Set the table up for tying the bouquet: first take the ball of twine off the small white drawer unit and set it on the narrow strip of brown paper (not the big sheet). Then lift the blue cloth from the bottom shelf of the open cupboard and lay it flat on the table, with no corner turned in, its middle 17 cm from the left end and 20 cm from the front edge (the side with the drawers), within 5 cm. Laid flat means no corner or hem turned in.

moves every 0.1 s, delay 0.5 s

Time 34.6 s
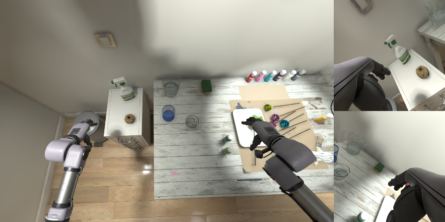C569 R593666282500600500497500600096t515488623i526605624m505606625r484606622l460602603e627615183 L406694289500600500503500400096t515512623i526395624m505394625r484394622l460398603e412644184

hold
R495500500500499500500t500503501i500497501m500496500r500496500l501497501 L502503505501501499500
R486500500500496500500t500507501i499493501m500493500r501493500l501495503 L506508512502502498500
R477500500500494500500t500510501i499490501m500490500r501491500l501493503 L509512520503503498500
R471500500500492500500t500510500i499490500m500490500r501490500l501495503 L513516525503504497500
R465501499500490500500t500510500i499491500m500489500r501490500l501495502 L515520531504505496500
R460500500500489500500t500510500i499491500m500490500r501490500l501494502 L516522535506505496500
R458500500500489500500t500511500i499490500m500489500r501490500l502492502 L518524537506506495500
R459500500500489500500t500511500i499490500m500489500r501489500l502491501 L518524537506506495500
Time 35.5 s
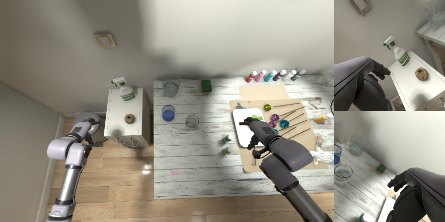C569 R588666282500600500492500600088t515495624i525597626m505599625r485599622l461597606e617626181 L408697294502600502501502400096t515512623i526395624m505394625r484394622l460398603e415646188

R465501499499490500500t500511500i499490500m500489500r501489500l502490501 L515520532505505496500
R470500499499491500500t500504500i500498500m500499500r500495500l502492500 L514518527504504497500
R475500500499493500500t501516498i499492499m500496499r500496500l501493500 L511514522503503497500
R480500500500495500500t500499500i500497500m500498500l500499500 L508511517503502498500
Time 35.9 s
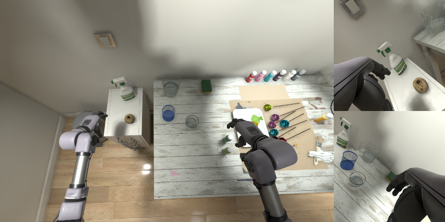C569 R572667282500600501478499597062t515508624i524585626m505585625r486586622l463589609e584646183 L415706308509599509493509401096t515512623i526395624m505394625r484394622l460398603e424650201

R488500500500497500500t500499500m500499500l500498500 L505507510502501499500
R495500499i500501500m500499501
Rm500499500
hold
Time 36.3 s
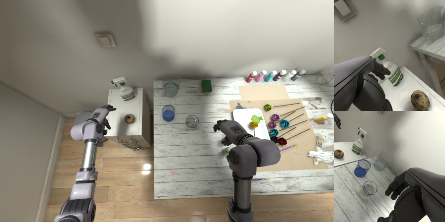C569 R559667282500600500465500594042t515520624i523576626m505578625r487576622l466577609e557652188 L421714320515598514487515402096t515512623i526395624m505394625r484394622l460398603e429650214

hold
R500502501 L500502500
R500507500e502507501 L500507500e499507500
R500514500e502515501 L500514500e499515500
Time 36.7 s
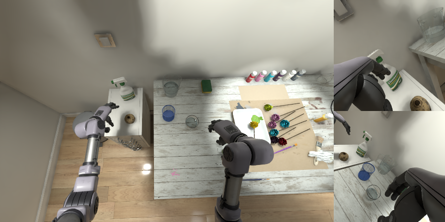C569 R556667282500600500463500593040t515519624i523574625m505575626r487574622l466575609e550652189 L423715323516598515487517402096t515512623i526395624m505394625r484394622l460398603e430650217

R500521500e502521500 L500520500e499521500
R500525500e502522498 L500525500e500521501
R500527500e502522497 L500527500e500522502
R500524500e501521499 L500524500e500521501
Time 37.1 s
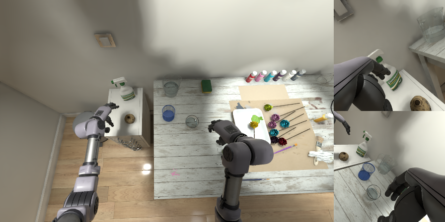C569 R556667282500600500463500593040t515519624i523574625m505574625r487574622l466575609e551652189 L423716323516598515487517402096t515512623i526395624m505394625r484394622l460398603e430650217

R500522500e500522500 L500522500e499521500
R500521500e500521500 L500520500e499521500
R500521500e500521500 L500521500e499521500
R500521500e500521500 L500521500e499521500
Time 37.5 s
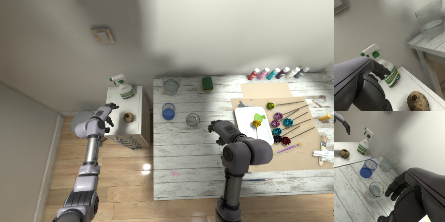C569 R556668282500600500463500593040t515519624i523574625m505574625r487574622l466575609e551651189 L423717323516598515487517402096t515512623i526395624m505394625r484394622l460398603e430650218

R500521500e500521500 L500521500e499521500
R500521500e500521500 L500521500e499521500
R500521500e500522500 L500521500e499521500
R500520500e500522501 L500520500e499522499
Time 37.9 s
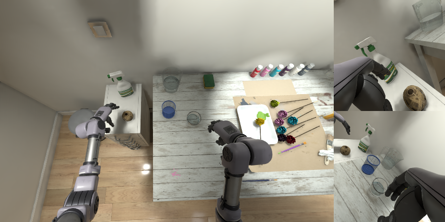C569 R556669282500600500463500593040t515519624i523574625m505574625r487574622l466575609e551651188 L423717323516598515487517402096t515512623i526395624m505394625r484394622l460398603e430650218

R500517500e500522502 L500517500e499521498
R500513500e499520503 L500513500e499519498
hold
hold
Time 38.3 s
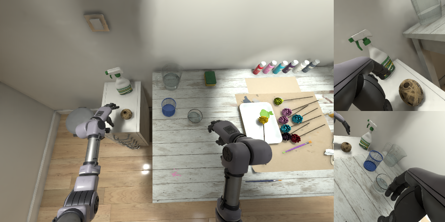C569 R556669282500600500463500593040t515519624i523574625m505574625r487574622l466575609e551651188 L423717323516598515487517402096t515512623i526395624m505394625r484394622l460398603e430650218

hold
hold
hold
L506502506500501500500
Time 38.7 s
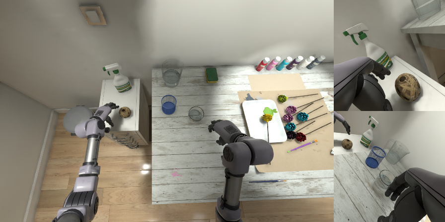C570 R556667282500600500463500593040t515519624i523574625m505574625r487574622l466575609e551652189 L423715323516598515487517402096t515512623i526395624m505394625r484394622l460398603e430650217

L513504512
L519507519
R500500500 L521511521
L520519520
L517528516
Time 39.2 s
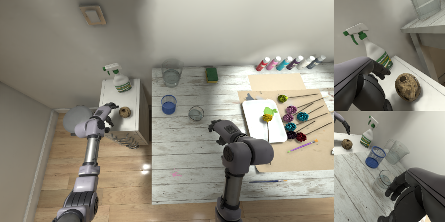C569 R556667282500600500463500593040t515519624i523574625m505574625r487574622l466575609e551652189 L423715323516598515487517402096t515512623i526395624m505394625r484394622l460398603e430650218

L511530511
L506526506
L502520503
L502513501
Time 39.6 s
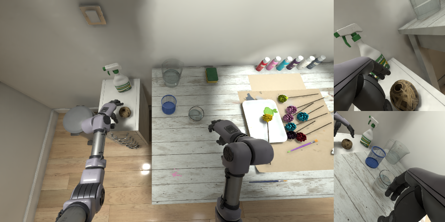C569 R556667282500600500463500593040t515519624i523574625m505574625r487574622l466575609e551652189 L431719331516598515486517403096t515512623i526395624m505394625r484394622l460398603e437648228

L501506501
hold
hold
hold
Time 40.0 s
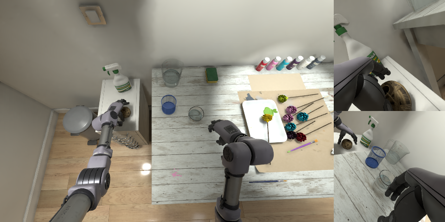C569 R556667282500600500463500593040t515519624i523574625m505574625r487574622l466575609e551652189 L435731335516598515486517403096t515512623i526395624m505394625r484394622l460398603e439643240

Lt500499501i500501501m500502500r500502500l500501501
Lt500495501i500505501m500505500r500505500l501504502
Lt500492501i499508501m500508500r501508500l501506503
Lt500490501i499508500m500510500r501510500l501507503
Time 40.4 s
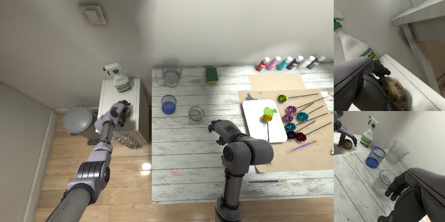C569 R556667282500600500463500593040t515519624i523574625m505574625r487574622l466575609e551652189 L435733335516598515486517403096t515512623i526395624m505394625r484394622l460398603e439642242

Lt500490500i500505498m500511500r501510500l501506503
Lt500490500i500503498m500511500r501510500l501506502
Lt500490500i500504499m500510500r501510500l502507502
Lt499500500i499507500m500505500r500505500l502508501
Lt500502500i500505500m500499500r500505500l501507501
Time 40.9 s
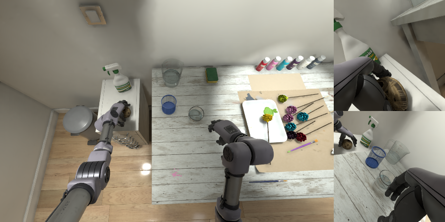C569 R556667282500600500463500593040t515519624i523574625m505574625r487574622l466575609e551652189 L435733335516598515486517403087t515505624i525404627m505401625r485401622l461403606e439642242

Li500505500m500499500
Lt500494500m500502500r500504500
Lt501479499i499509499m500507499r500501500
Lt502465496i499516499m500510499r500504500l500501500
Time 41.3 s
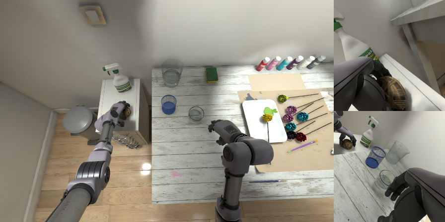C569 R556667282500600500463500593040t515519624i523574625m505574625r487574622l466575609e551652189 L435733335516598515486517403069t515495624i524410625m505412625r486414622l463412609e439642242

Lt502462494i499518498m500511498r500506499
Lt502462492i498521497m500515498l500501500
Li498522497m500515498r500507499l501504500
Lt503469494i499519497
Lt502477496i499513498m500509499r500503500
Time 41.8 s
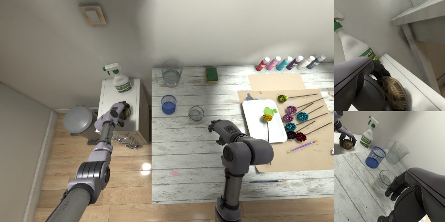C569 R556667282500600500463500593040t515519624i523574625m505574625r487574622l466575609e551652189 L435733335516598515486517403063t515493624i524417625m505413625r486417622l465418610e439642242

Lt502486498i500508499m500505499
L500499500t502494500i500503500m500502500
L500493499t501497500i500502500r500501500
L499485498t500499500i500501500m500501500
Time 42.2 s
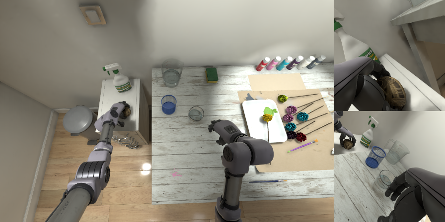C569 R556667282500600500463500593040t515519624i523574625m505574625r487574622l466575609e551652189 L435733335516598515486517403054t514487624i524420625m505416625r486420621l465421610e439642242

L499477498t500499500i501500500
L499470498t500500499m500501500
L499461497t500501500i500499500m499500500
L499455496t500499500i500501500
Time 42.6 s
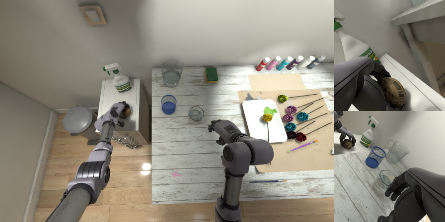C569 R556667282500600500463500593040t515519624i523574625m505574625r487574622l466575609e551652189 L435733335516598515486517403054t515488625i523420625m505417625r486421621l466422610e439643240

L499450495t500497500m500501500
L500445495t500492500i500503500m500502500
L502445493t501487500i500505500m500503500r500501500
L505445491
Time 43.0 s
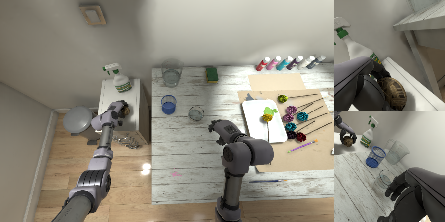C569 R556667282500600500463500593040t515519624i523574625m505574625r487574622l466575609e551652189 L435722334516598515486517403057t515491624i524419625m505417625r486421621l466422610e439648230

L509446489500499499500t501488499i499507499m500506499r500502500l500502500
L511447488500497499500t500490499
L513450487500497500500t500491499i500506499
L514456487500497500500t500492500i500503500m500503500
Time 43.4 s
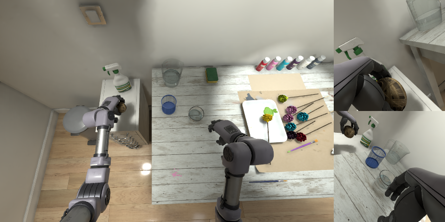C569 R556667282500600500463500593040t515519624i523574625m505574625r487574622l466575609e551652189 L435700332516598515486517402058t515491624i524420625m505417626r486421621l466422610e439650222

L515461487500497499500t500494500i500501500r500501500
L513468488499498499500t500495500m500502500
L510475491499499500500t500496500i500501500
L508482494500499500500t500497500
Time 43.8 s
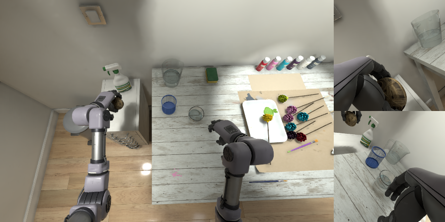C569 R556667282500600500463500593040t515519624i523574625m505574625r487574622l466575609e551652189 L438678327516597516489518402056t515490624i523421625m505418625r486421621l466424610e442651218

L505490497t500496500
L502497499t500494500i500502500
Lt501491500i500503500m500503499
Li500504500
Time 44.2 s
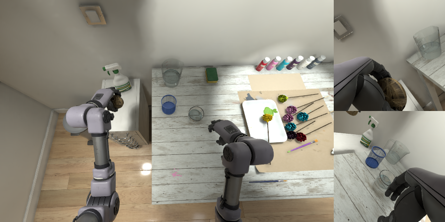C569 R556667282500600500463500593040t515519624i523574625m505574625r487574622l466575609e551652189 L443662321515597517493518402057t515491625i523420625m505418626r486421622l466424610e450652218

hold
hold
B500497499
B500486496
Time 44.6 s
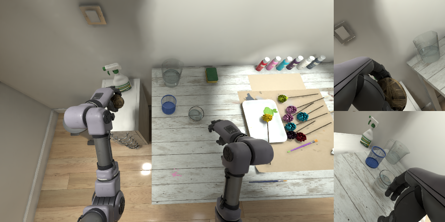C569 R556667282500600500463500593040t515519624i523574625m505574625r487574622l466575609e551652189 L445659320515597517494518402057t515491625i523420625m505418626r486421622l466424610e452651218

B499472492
Lt500492500i500503500 B498457489
B498447486
Lt500493500 B498440484
B498438483
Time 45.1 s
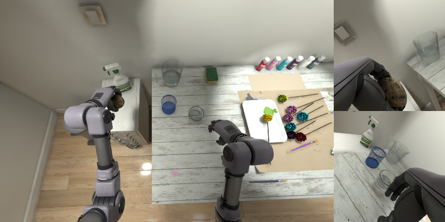C569 R556667282500600500463500593040t515519624i523574625m505574625r487574622l466575609e552652189 L445659320515597517494518402057t515491625i523420626m505417625r486421622l466424610e453651218

B498441484
Lt500490499i500504499 B498447486
Lt500487498i500506499m500505499r500502500 B498457488
Lt500488499 B499470492
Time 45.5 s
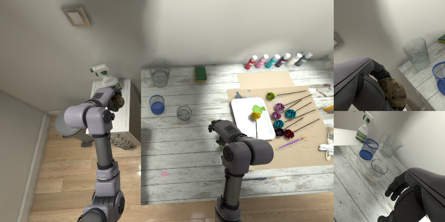C569 R556667282500600500463500593040t515519624i523574625m505574625r487574622l466575609e554652189 L445659320515597517494518402057t515491625i523420626m505417625r486421622l466424610e455651218

Lt500492500i500503500m500504500r500501500 B500485496
Lt500494500i500502500m500503500 B501492498
Lt500496500i500501500m500502500 B501485495
Lt500497500 B502470491
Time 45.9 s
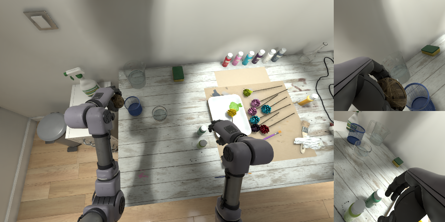C569 R556667282500600500463500593040t515519624i523574625m505574625r487574622l466575609e553652189 L445659320515597517494518402056t515490625i523420625m505417625r486421622l466424610e454651218

Lt500497500i500501500 B503456488
B503444485
Lt500494500 B503439484
Lt500492500i500502500 B504437483
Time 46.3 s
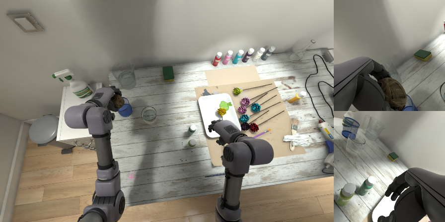C569 R555667282500600500463500593040t515519624i523574625m505574625r487574622l466575609e552652189 L445659320515597517494518402056t515490624i523420625m505418626r486421622l466424610e453651218

Lt501491500i500503500 B504440483
B503447485
Lt500492500m500504500 B502458489
Lt500493500 B502471492
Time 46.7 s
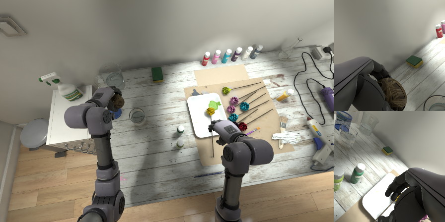C569 R556667282500600500463500593040t515519624i523574625m505574625r487574622l466575609e554652189 L445659320515597517494518402057t515492624i523420625m505418626r486421622l466424610e455651219

Lm500504499 B501487496
Lm500503499 B501492497
Lt500493500i500502500 B503484495
B505469491
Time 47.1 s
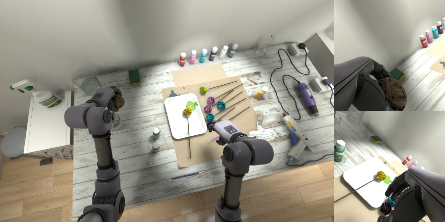C569 R556667282500600500463500593040t515519624i523574625m505574625r487574622l466575609e553652189 L445659320515597517494518402057t515491625i523420625m505417626r486421622l466424610e454651218

Li500503500 B507454487
Lt500489499i500505499m500504499r500502500 B509445484
Lt501487499i500506499m500505499 B510439483
Lt501488499i500505500 B510439483
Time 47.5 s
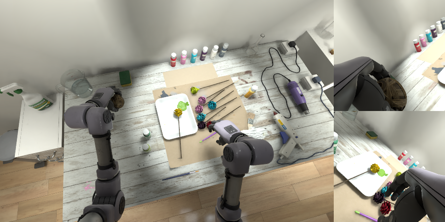C570 R555667282500600500463500593040t515519624i523574625m505574625r487574622l466575609e552652189 L445659320515597517494518402057t515491625i523420625m505418626r486421622l466424610e453651218

Lt501491499i500503500m500504499 B509443484
Lt500494500i500502500m500503500 B508451485
Lt500496500 B506463489
Lt500496500i500501500m500502500 B504477493
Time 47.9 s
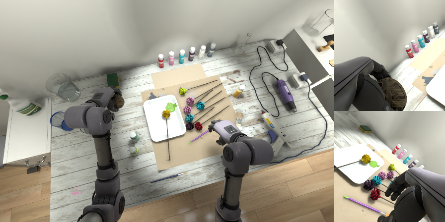C570 R556667282500600500463500593040t515519624i523574625m505574625r487574622l466575609e554652190 L445659320515597517494518402056t515491625i523421625m505418625r486421622l466424610e455651219

Lt500497500 B501490497
B502491497
B505480494
Lt500494500 B510464489
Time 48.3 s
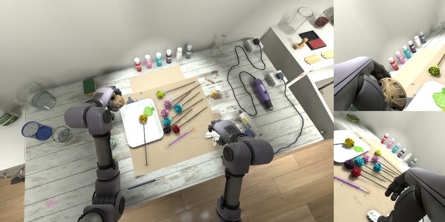C569 R556667282500600500463500593040t515519624i523574625m505574625r487574622l466575609e552652189 L445659320515597517494518402056t515491624i523420625m505418626r486422622l466424610e454651218

Lt500491500i500503500 B513452486
Lt500488499i500504499m500503499 B515444484
Lm500504499 B515439482
Lt500490499 B515441482
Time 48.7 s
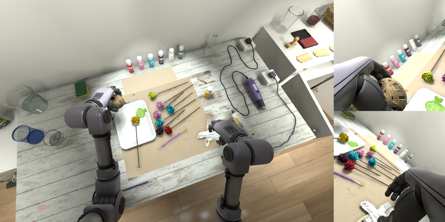C570 R555667282500600500463500593040t515519624i523574625m505574625r487574622l466575609e553651190 L444659320515598517494518402058t515492624i523420625m505418626r486422622l466424610e454651219

Lt500493500i500503501m500503500 B514446484
Lt500495500i500502501 B512455487
Lt500496500i500501500 B509466490
Lt500496500m500502499r500501500 B505480494
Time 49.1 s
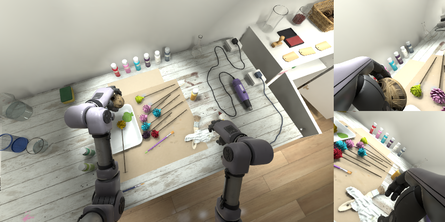C569 R556667282500600500463500593040t515519624i523574625m505574625r487574622l466575609e554652190 L445659320515597517494518402057t515491624i523420625m505417626r486421622l466424610e455651219

Lt500497500
hold
Lt500494500i500502500
Lt501490500i500503500m500503500r500502499
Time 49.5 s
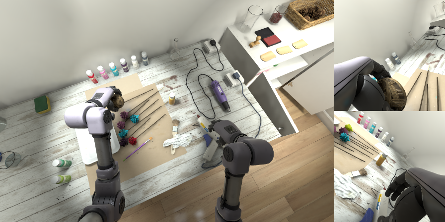C569 R556667282500600500463500593040t515519624i523574625m505574625r487574622l466575609e552652189 L445659320515597517494518402057t515491624i523420626m505418626r486422622l466424610e453651218

Lt501489500i500504500m500504500
hold
Lt500491499r500501500
Lt500492500i500503500
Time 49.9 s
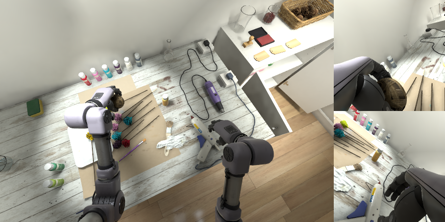C569 R556667282500600500463500593040t515519624i523574625m505574625r487574622l466575609e551652189 L445659320515597517494518402058t515492624i523420625m505417625r486421622l466424610e452651218

Lt500494500i500502500m500503500
Lt500495500
Lt500496500i500501500
L496501505m500502499
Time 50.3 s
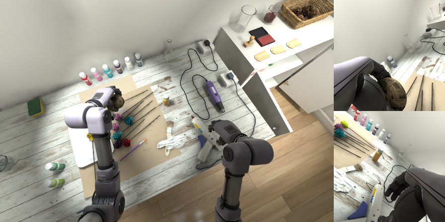C569 R556667282500600500463500593040t515519624i523574625m505574625r487574622l466575609e551652189 L445659320515597517494518402057t515491625i523420626m505417626r486422621l466424610e452651218

L491504511500499500500
L484506517t500493499i500502499m500503499
L481508521500498500500t500488499i500505499m500504499
L476510527500498500500t500486499i500506499m500505499r500502500
L473512531500497500500t500489500i500505500
